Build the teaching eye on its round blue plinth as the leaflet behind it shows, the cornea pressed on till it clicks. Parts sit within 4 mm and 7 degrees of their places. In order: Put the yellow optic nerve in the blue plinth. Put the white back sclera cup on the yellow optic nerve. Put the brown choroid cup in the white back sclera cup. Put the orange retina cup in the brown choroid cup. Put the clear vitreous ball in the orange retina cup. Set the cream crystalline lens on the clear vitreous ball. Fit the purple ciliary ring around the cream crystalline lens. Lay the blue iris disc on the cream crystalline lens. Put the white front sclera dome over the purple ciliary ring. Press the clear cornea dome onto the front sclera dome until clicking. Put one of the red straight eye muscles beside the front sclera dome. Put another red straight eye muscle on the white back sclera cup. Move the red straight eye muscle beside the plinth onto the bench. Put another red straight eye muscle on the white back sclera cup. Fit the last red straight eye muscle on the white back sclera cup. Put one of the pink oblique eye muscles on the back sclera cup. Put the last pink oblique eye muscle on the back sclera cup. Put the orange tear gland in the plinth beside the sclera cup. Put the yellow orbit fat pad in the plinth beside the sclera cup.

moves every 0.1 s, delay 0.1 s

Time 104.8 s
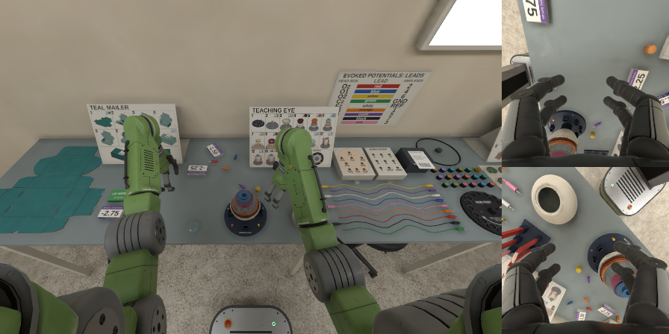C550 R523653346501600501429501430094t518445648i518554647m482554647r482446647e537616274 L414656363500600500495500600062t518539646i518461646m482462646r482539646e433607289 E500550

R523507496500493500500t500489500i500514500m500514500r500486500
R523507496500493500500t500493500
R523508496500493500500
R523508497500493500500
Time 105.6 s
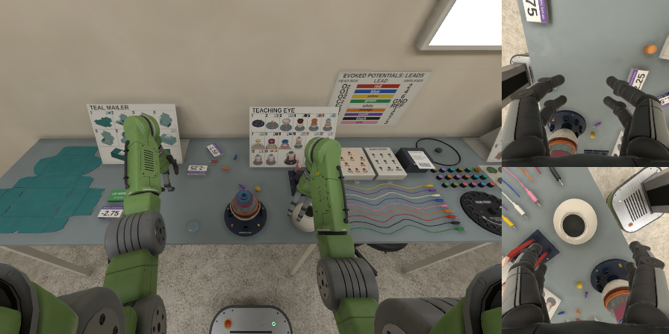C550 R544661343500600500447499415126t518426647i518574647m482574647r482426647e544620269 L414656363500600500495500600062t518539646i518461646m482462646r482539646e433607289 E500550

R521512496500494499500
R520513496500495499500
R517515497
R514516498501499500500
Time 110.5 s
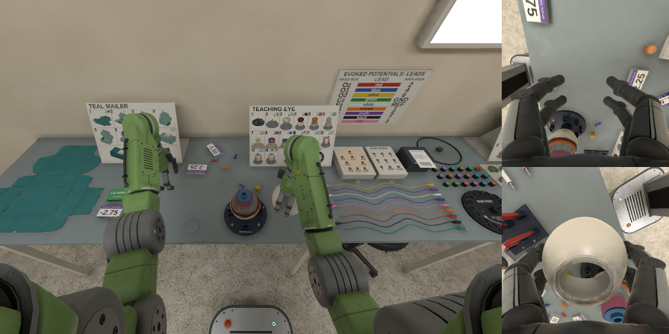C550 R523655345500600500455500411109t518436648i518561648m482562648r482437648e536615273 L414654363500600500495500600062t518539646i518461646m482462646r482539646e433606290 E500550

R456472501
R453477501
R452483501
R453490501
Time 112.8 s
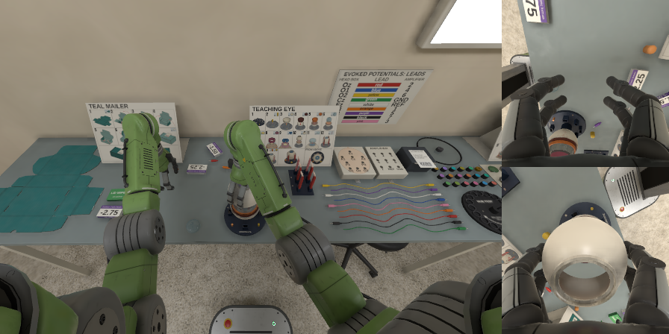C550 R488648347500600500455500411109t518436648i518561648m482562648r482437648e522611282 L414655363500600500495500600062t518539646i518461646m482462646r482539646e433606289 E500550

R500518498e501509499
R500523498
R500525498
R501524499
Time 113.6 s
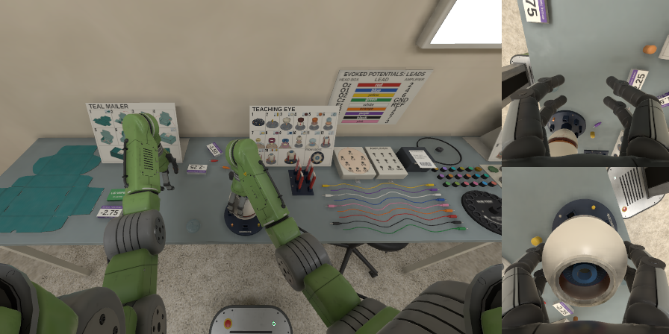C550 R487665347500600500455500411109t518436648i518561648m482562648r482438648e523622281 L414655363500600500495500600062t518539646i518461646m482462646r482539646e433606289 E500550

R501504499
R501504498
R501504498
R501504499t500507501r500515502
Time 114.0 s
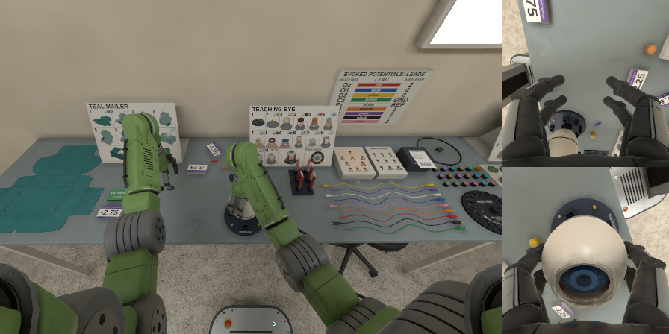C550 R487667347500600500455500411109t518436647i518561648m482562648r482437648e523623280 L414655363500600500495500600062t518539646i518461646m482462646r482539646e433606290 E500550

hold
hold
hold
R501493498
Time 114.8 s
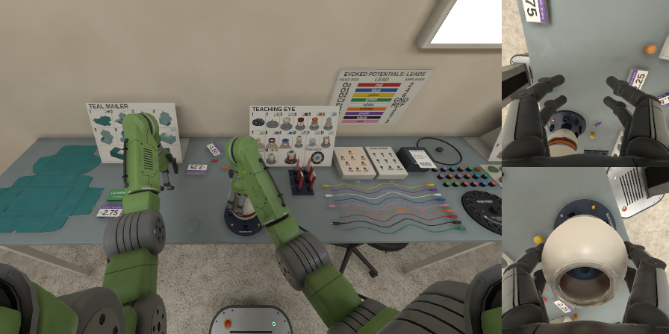C550 R487657347500600500455500411109t519436647i518561648m482562648r482438648e523617281 L414655363500600500495500600062t518539646i518461646m482462646r482539646e433606289 E500550

R501474499
R501484499
R501492499
hold
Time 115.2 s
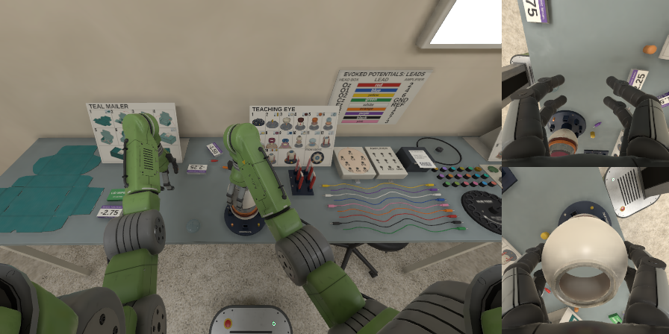C550 R487650347500600500455500411109t519436647i518561648m482562648r482438648e522613282 L414655363500600500495500600062t518539646i518461646m482462646r482539646e433606290 E500550

hold
hold
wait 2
R501508499
R502517499
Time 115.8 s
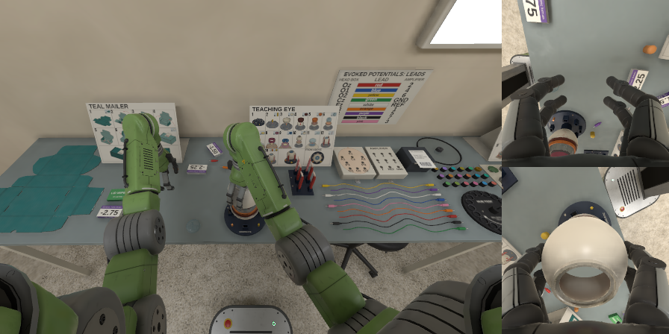C550 R487651347500600500455500411109t519436647i518561648m482562648r482438648e522613282 L414655363500600500495500600062t518539646i518461646m482462646r482539646e433606289 E500550

R502525499
R501529499
R501526498
R501520498
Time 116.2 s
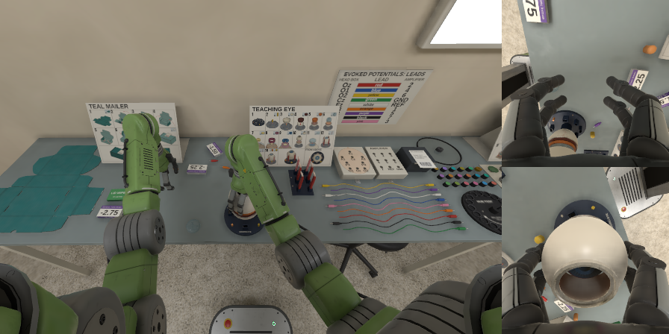C550 R487663347500600500455500411109t519436647i518561648m482562648r482438648e523621281 L414655363500600500495500600062t518539646i518461646m482462646r482539646e433606289 E500550

R501512499
R501507499
R501505499
R501505499
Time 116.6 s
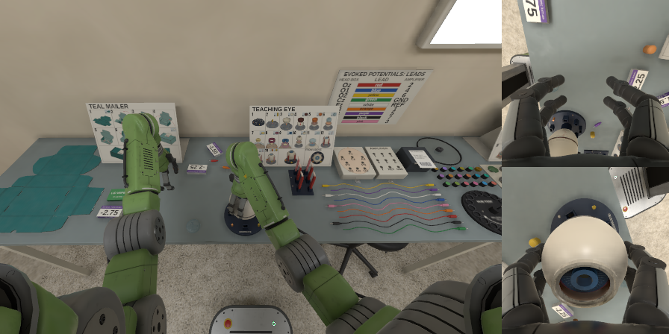C550 R487668347500600500455500411109t519436647i518561648m482562648r482438648e523623280 L414655363500600500495500600062t518539646i518461646m482462646r482539646e433606289 E500550

R501503499
hold
hold
R501501499
hold
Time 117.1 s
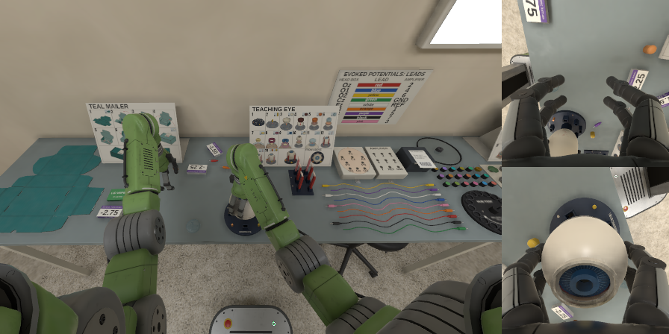C550 R487669347500600500455500411109t519436647i518561648m482562648r482438648e523624280 L414655363500600500495500600062t518539646i518461646m482462646r482539646e433606290 E500550

hold
Rt500505501i500492502m500490502r500511502
Rt500502501i500497501m500497501r500504501
Rt500499500i500501500m500501500r500499500
Rt500498500i500501500m500501500
Rt500498500i500502500m500502500r500498500
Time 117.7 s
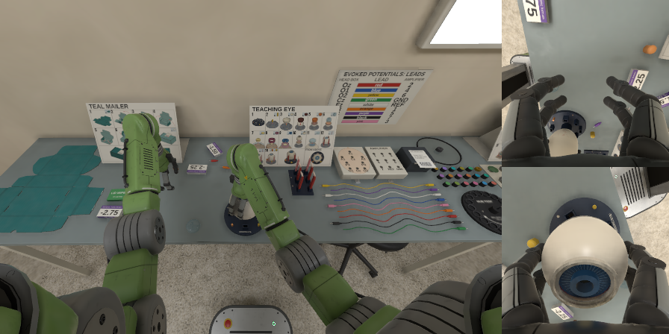C550 R487669347500600500455500411113t519434647i518563648m482564648r482436647e523624280 L414655363500600500495500600062t518539646i518461646m482462646r482539646e433606290 E500550

Rt500498500i500502500m500502500r500498500
Rt500497500i500503500m500503500r500496500
Rt500497500i500503500r500497500
Ri500503500m500503500
Rt500499499i500503499m500502499r500499499
hold
Rm500501499
Rr500499500
Rm500501500
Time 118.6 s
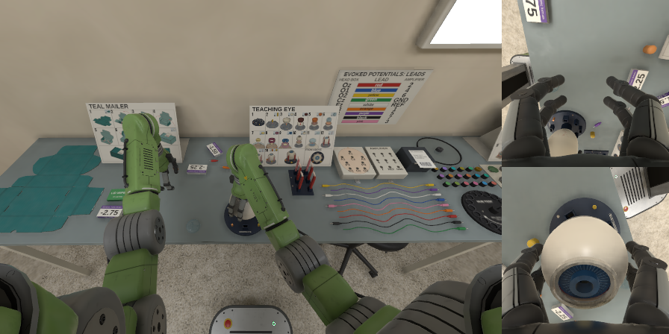C550 R487669347500600500455500411123t519430646i518569647m482569646r482431647e523624280 L414655363500600500495500600062t518539646i518461646m482462646r482539646e433606289 E500550

hold
R501498499
R501492499
R501484498 L502499498
R501473498 L505502493
R502465499 L508506487500497501500
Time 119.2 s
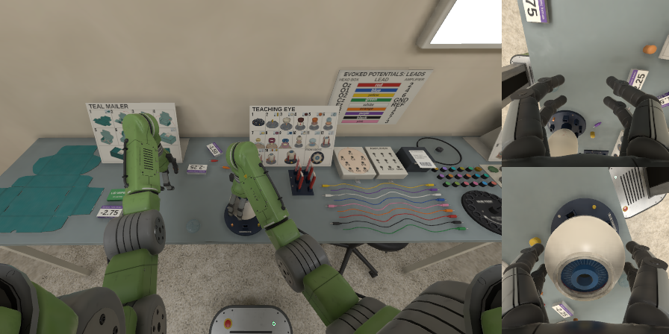C550 R487664347500600500455500411123t519430646i518569647m482570647r482431647e523621281 L415655363500600500495500600062t518539646i518461646m482462646r482539646e433606288 E500550

R505463500 L513510480500489501500
R510467502500499500500t500504500i500498500m500497500r500503500 L517513475500480500500
R522475506500496501500t500509500i500492500m500491500r500508500 L520517471500472500500
R533484510500493502500t500512500i500489500m500488500r500512500 L521519469500467500500
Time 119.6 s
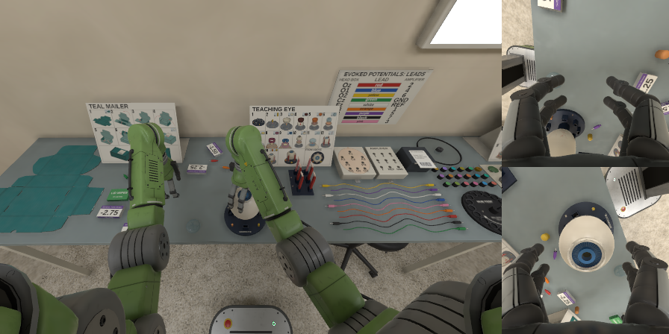C550 R489651347500600501455500411122t519431646i518569647m482569647r482431647e523613282 L419659356500600500479500598062t518539646i518461646m482462646r482539646e436612281 E500550

R542492513501491502500t500510500i500489500m500488500r500511500 L522520469499465500500
R546496515501490502500t500507500i500489500m500489500r500511500 L521521470499464500500
R547499515501489502500t500505500i500496500m500495500r500504500 L519521472499466500500
R547501515501489502500t500504500i500496500m500495500r500504500 L516521475499470500500
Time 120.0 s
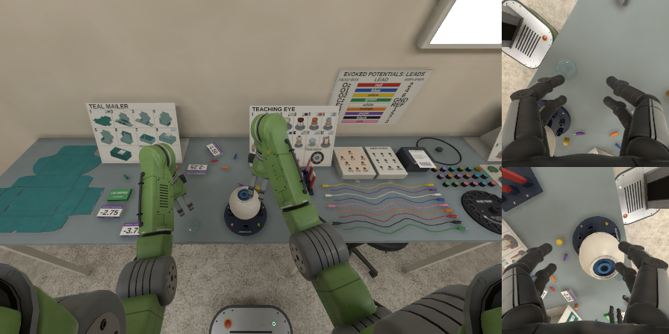C550 R506646354496600501467500406096t519444646i518556647m482555647r482444647e530610284 L428668343499600500433499574062t518539646i518461646m482462646r482539646e440622268 E500550

R547501515501490502500t500502501i500499500m500499500r500501500 L512521481500478500500
R546501515501490502500t500499501i500492500m500492500r500508500 L508521487500486499500
R546502515501490502500t500499500i500499500m500498500r500502500 L504517492
R547503516501490502500t500501500m500499500r500500499 L502512496500498500500
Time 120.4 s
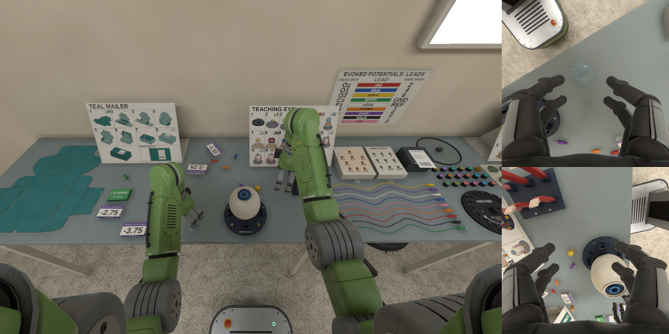C550 R528647362492600501485500401088t519446647i518550647m482549647r482450647e540608288 L434678334500600500411500546062t518539646i518461646m482462646r482539646e442630259 E500550

R547502516501490502500t500506500i500496500m500495500r500505500 L501506499
R546502515501491502500t500502500i500499500m500501500r500499500 L500502499
R543502513501494501500t500503500i500497500m500497500r500504501 L500500499
R538501511501496500500t500500499i500502500m500503500r500498500
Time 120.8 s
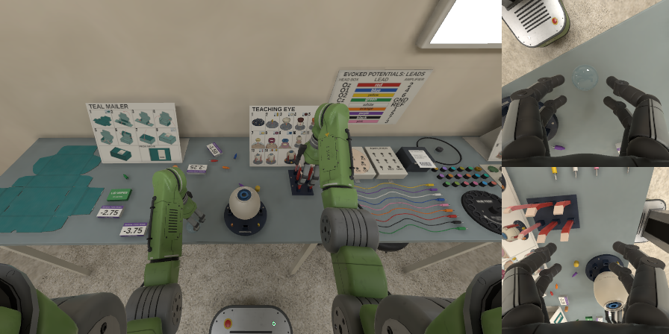C550 R548649369488599500499499400083t519450647i518548647m482547647r482452647e549605295 L434681334499600500411500545062t518539646i518461646m482462646r482539646e442631258 E500550

R529500508
R519500505m500503500
R508500502
hold
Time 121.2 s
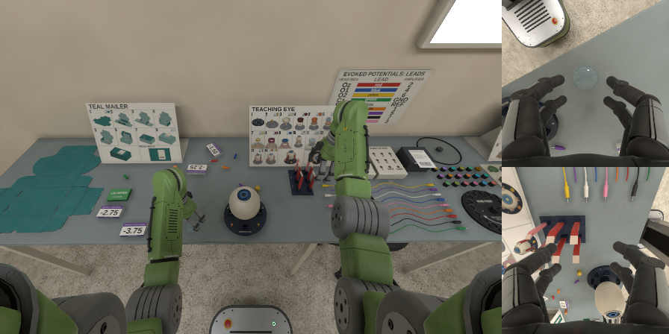C550 R559649372488599500502500400084t519450646i518550647m482549647r482451647e553603298 L434681334499600500411499545062t518539646i518461646m482462646r482539646e442631258 E500550

Re500482499
Re500482499
hold
R500499499
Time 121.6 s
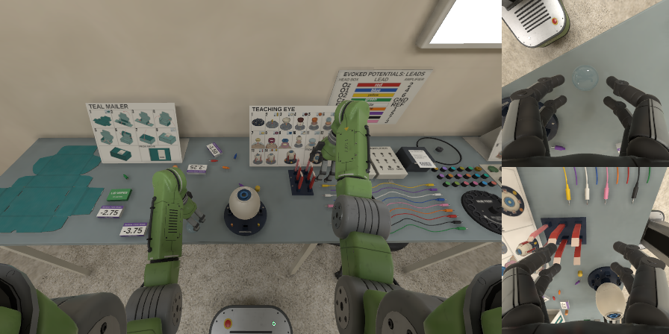C550 R559649372488599500501500400084t519450646i518550647m482550647r482451647e553603298 L434681334499600500411500545062t518539646i518461646m482462646r482539646e442631258 E500550

R499499499
L499500500
R499499499
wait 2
L500505499
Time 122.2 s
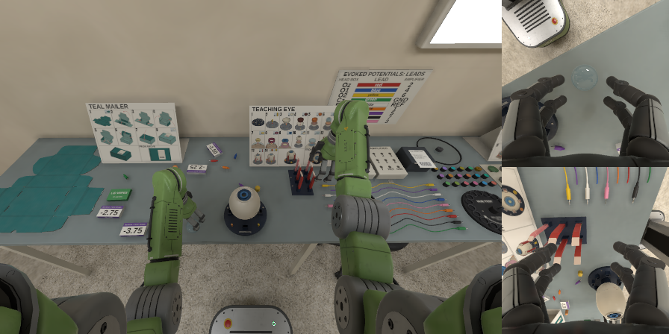C550 R559649373488599500501500400084t519450646i518550647m482550647r482451647e553603298 L434681334499600500411500545062t518539646i518461646m482462646r482539646e442631258 E500550

L500511499
L500518499500500499500
L500523499t500497500i500503500m500503500r500497500
L500521499t500495500i500505500m500505500r500495500
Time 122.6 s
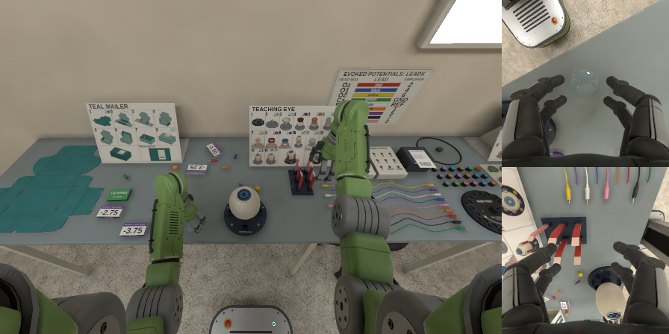C550 R559649373488599500501500400084t519450646i518550647m482550647r482451647e553603298 L434689334500600499411500545061t518538646i518461646m482462646r482538646e442634258 E500550

L500516499
L500509498i500504500m500504500r500496500
L500504499t500494499i500509499m500509499r500491499
Lt500499500i500502500m500502500r500498500
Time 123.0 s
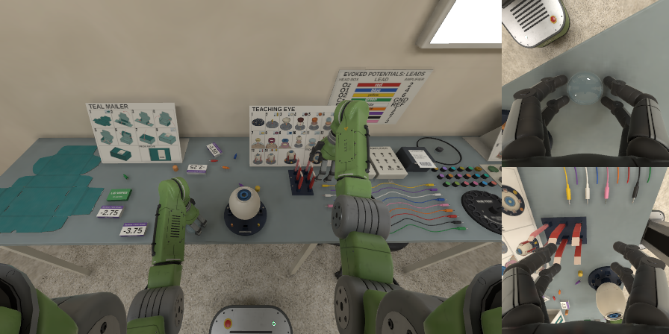C550 R559649373488599500501500400084t519450646i518550647m482550647r482451647e553603298 L434694334500600500411500545050t518533646i518467646m482468646r482533646e442635257 E500550

Li500499500m500499500r500501500
Lt500500501i500501500m500501500r500500501
Lt500495499i500507499m500507499r500494499
Lt500491499i500513498m500513498r500488498
Lt500490498i500514497m500514497r500486497
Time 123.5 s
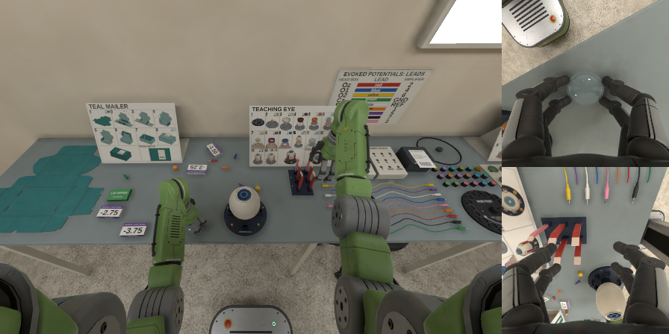C550 R559649373488599500501500400084t519450646i518550647m482550647r482451647e553603298 L434694334500600500411500545044t518531646i518470646m482471646r482529646e442635257 E500550

hold
hold
Rt500504501i500498500m500498500r500503500 L500492499
Rt500510496i500493498m500492497r500508496 L501482499
Rt500513491i500489493m500488492r500512491 L506470500
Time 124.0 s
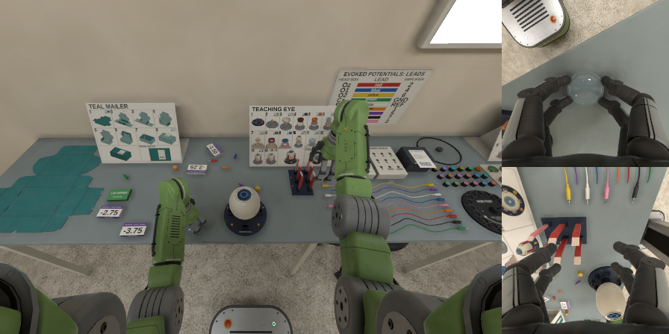C550 R559649373488599500501500400083t519451646i518550647m482550647r482451647e553603298 L434692334500600500411500545043t518530646i518471646m482472646r482529646e442635257 E500550

Ri500488489m500488488r500513487 L514461501
Rt500507490i500487485m500488486r500512487 L522456504
Rt500509492i500489490m500489491r500511492 L529455506
Ri500490494m500490495r500509496 L533457507
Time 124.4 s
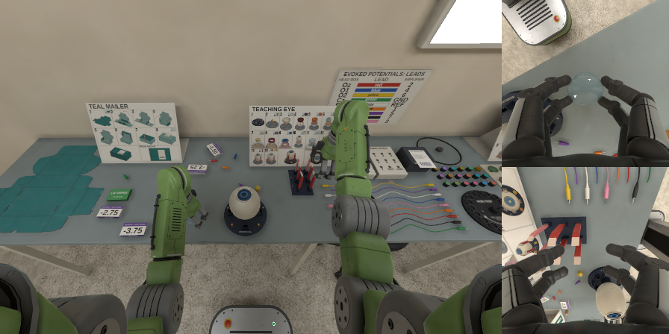C550 R559649373488599500501500400055t519464637i518535637m482535635r482467634e553603298 L439677335500600500411500545043t518530646i518471646m482472646r482529646e443630259 E500550

Ri500497498m500497499r500503499 L536457507
Rt500503499i500496500m500496500r500503500 L537459507
Rt500503499i500497500m500498500 L538461508
Rt500495503i500496499m500496499r500504499 L541465509
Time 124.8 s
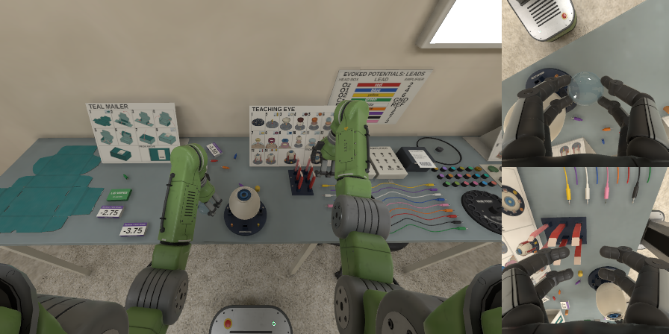C550 R559649373488599500501500400038t519472631i518527631m482526631r482474631e553603298 L456657339500600500411500545043t518530646i518471646m482472646r482529646e448618267 E500550

Rt500502500i500499500m500499500r500501500 L544469510
Re500501501 L546477510e518477520
Rt500505498 L546485511
L540495509
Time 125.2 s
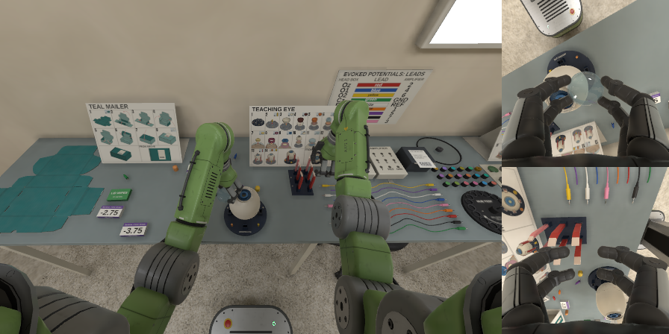C550 R559649373488599500501500400035t519473632i518524631m482524631r482476631e553604298 L473646343500600499411500545043t518530646i518471646m482472646r482529646e453610274 E500550

L530505506
L516510503
L505511501
L500507499
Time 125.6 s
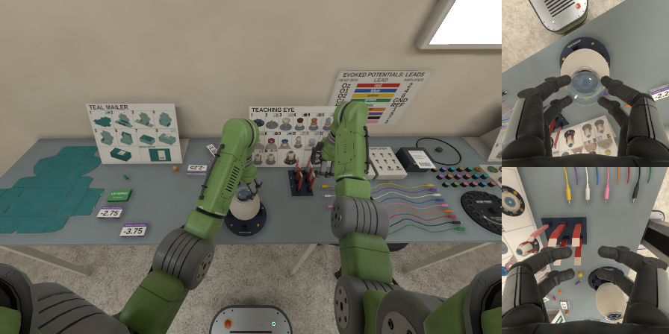C550 R559650372488599500501500400033t519475631i518525631m482524631r482476631e552604298 L487648347500600499411500545043t518530646i518471646m482472646r482529646e459612279 E500550

L499503498
L499501499
hold
hold
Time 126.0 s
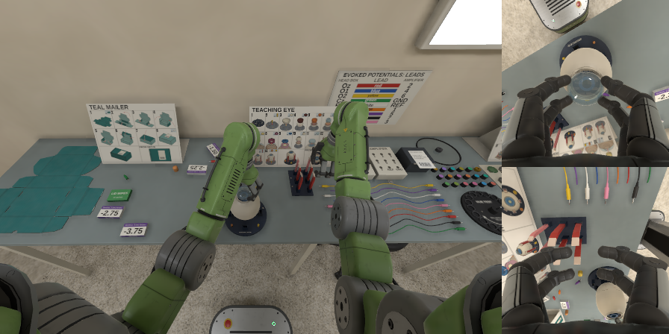C550 R559650372488599500501500400033t519475631i518525631m482524631r482476631e553604298 L488650347500600500411500545043t518530646i518471646m482472646r482529646e459613280 E500550

hold
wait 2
R498499498 L498499498
hold
hold
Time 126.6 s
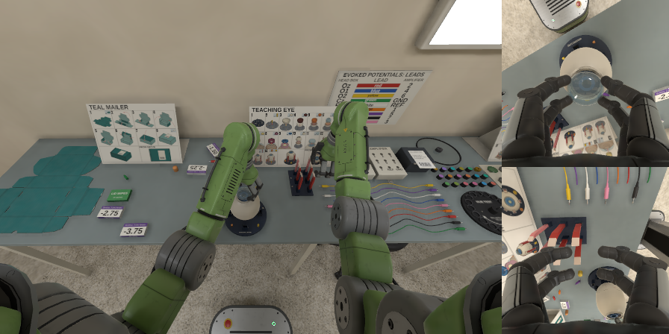C550 R559650372488599500501500400033t519475631i518525631m482524631r482476631e553604298 L487650347500600500411500545043t518530646i518471646m482472646r482529646e459613279 E500550

hold
L499504499
L499508499
L499507499
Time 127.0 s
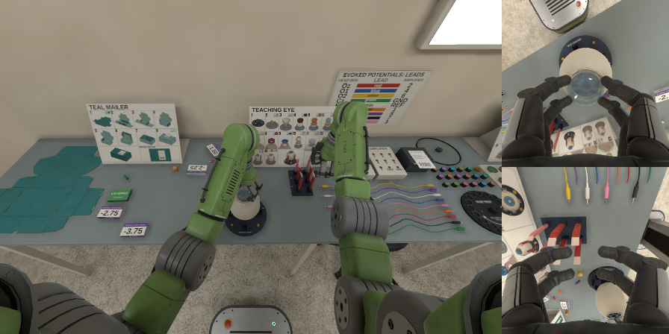C550 R559650372488599500501500400033t519475631i518525631m482524631r482476631e553604298 L487652347500600500411500545043t518530646i518471646m482472646r482529646e459614279 E500550

Re500501502 L499504499e500498500
L499502499e500497500
Re500501502 L499502498e500498500
R499499498
